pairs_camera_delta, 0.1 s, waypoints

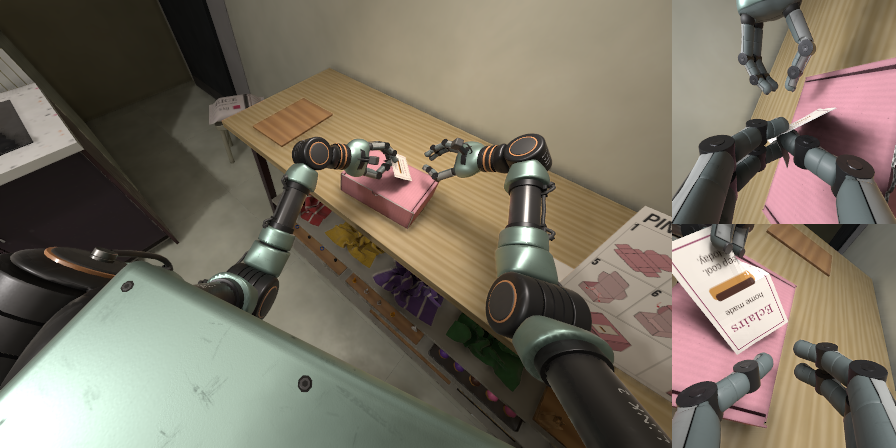R 263 -175 711, -55 -17 82, 36 -93 5, 18, tips 0 -18 146, 12 16 146, -12 16 146. L 145 -169 680, 85 -7 53, -12 94 32, 0, tips 0 5 144, 12 -4 145, -12 -5 146. Base. Camera 626, 0 -56 -83

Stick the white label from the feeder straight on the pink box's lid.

R: position x=+0 y=-1 z=+0 rotation rx=+0.1 ry=+0.5 rz=+0.6 grip=+1 thumb thumb_x=+0 thumb_y=+0 thumb_z=+0 index index_x=+0 index_y=+0 index_z=+0 middle middle_x=+0 middle_y=+0 middle_z=+0 | L: position x=+0 y=-1 z=-1 grip=+1 thumb thumb_x=+0 thumb_y=+2 thumb_z=+0 index index_x=+0 index_y=-3 index_z=+0 middle middle_x=+0 middle_y=-2 middle_z=+0 | base forward=+0 left=-1 turn_left=+0.0
